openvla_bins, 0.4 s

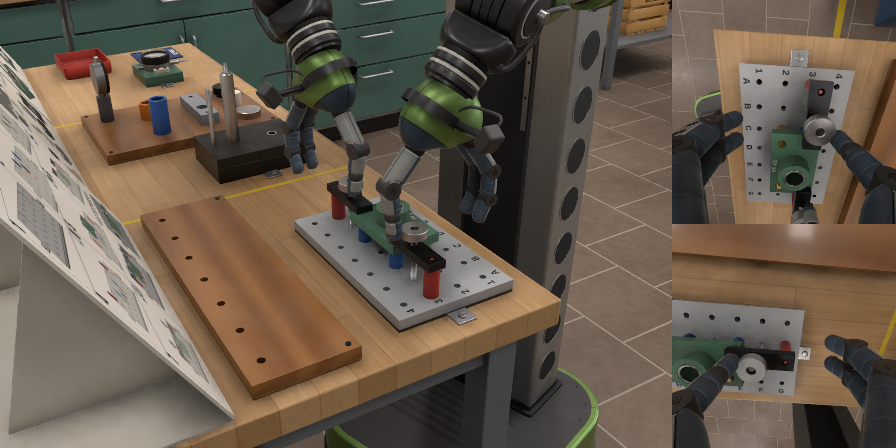R -11 -65 912, 3 88 48, -62 -36 70, 84, tips 0 -53 145, 12 48 147, -12 48 147. L 111 -9 802, 4 88 48, -89 24 -38, 85, tips 0 54 145, 12 -48 147, -12 -48 147. Base. Camera 468, -3 -88 -48

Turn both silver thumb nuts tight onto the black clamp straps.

111 130 125 127 80 100 156 128 131 129 128 128 128 128 128 128 138 123 137 128 128 128 155 128 124 128 128 128 128 128 128 128 128 128 128
